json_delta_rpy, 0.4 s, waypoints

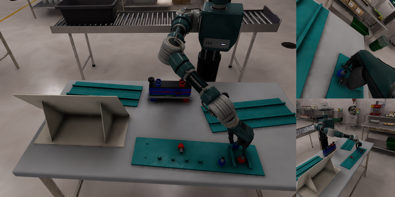R 590 164 44, 0 -1 -100, -3 100 -1, 14, tips 15 26 125, 15 67 125, 6 44 74, -10 40 66, -22 39 59. Base. Camera 1182 -19 751, -71 -24 -66, -29 96 -4

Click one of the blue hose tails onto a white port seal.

{"arm": {"position": {"x": -0.8, "y": -0.2, "z": 0.1}, "rotation": {"roll": 0.0, "pitch": -0.1, "yaw": 0.0}, "grip": 0.06, "thumb": {"thumb_x": 0.0, "thumb_y": 6.3, "thumb_z": 0.0}, "index": {"index_x": 0.0, "index_y": -4.2, "index_z": 0.0}, "middle": {"middle_x": -0.1, "middle_y": 0.1, "middle_z": 0.4}, "ring": {"ring_x": -0.1, "ring_y": 0.2, "ring_z": 0.5}, "little": {"little_x": 0.3, "little_y": -0.4, "little_z": 0.0}}}
